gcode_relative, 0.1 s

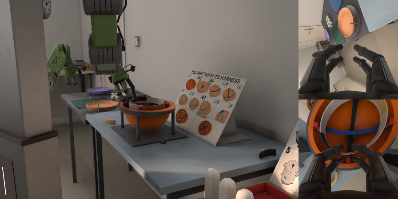R 481 100 974, 18 -38 -91, -91 -42 0, 17, tips 18 -17 147, 18 16 147, -18 17 147, -18 -17 147. L 463 489 1031, 61 46 -64, -57 -31 -76, 25, tips 19 20 147, 18 -21 147, -18 -21 147, -18 21 147. Base. Camera -553 -921 1293, 74 64 -22, 65 -76 -2

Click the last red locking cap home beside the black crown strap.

T1 G91 G1 X0.0 Y0.0 Z0.0 A0.0 B0.0 C0.0 S21.9
